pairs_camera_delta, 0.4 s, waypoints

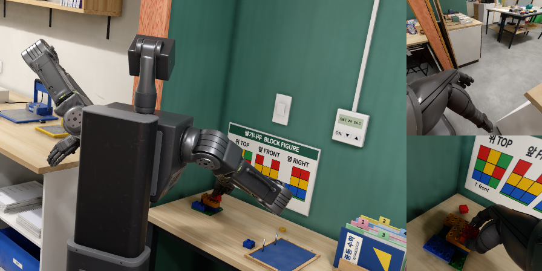R 54 238 1967, -42 79 44, 58 -14 80, 26, tips 12 19 104, 20 57 106, 5 57 105, -8 36 47, -18 35 43. L -533 77 1823, -35 62 70, 73 -28 62, 81, tips 13 10 103, 18 -89 104, 3 -89 105, -11 -90 102, -24 -88 86. Base. Camera 790, 12 -96 -25

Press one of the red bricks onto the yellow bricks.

R: position x=+0 y=+12 z=+3 rotation rx=-0.1 ry=+0.3 rz=+0.4 grip=-14 thumb thumb_x=+3 thumb_y=+29 thumb_z=-10 index index_x=-2 index_y=-16 index_z=-5 middle middle_x=+0 middle_y=-13 middle_z=-5 ring ring_x=+0 ring_y=-1 ring_z=+1 little little_x=+0 little_y=+0 little_z=+0 | L: position x=+0 y=+0 z=+0 rotation rx=+0.1 ry=+0.0 rz=+0.0 | base forward=+0 left=+0 turn_left=+0.0
